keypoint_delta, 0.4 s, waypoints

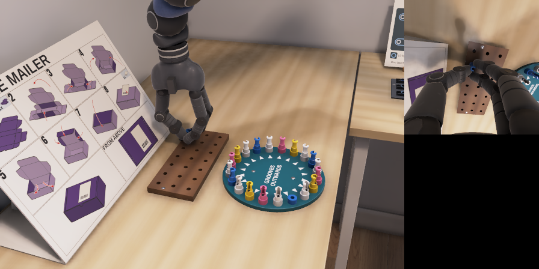R -59 498 809, 6 100 2, 97 -6 -22, 0, tips 0 -11 176, 15 12 178, -15 6 177. Base. Camera 538, -3 53 85, 100 5 0

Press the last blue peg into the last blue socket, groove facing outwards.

R503471497500501500499501499t500502499i500495498m500500500 B500500500
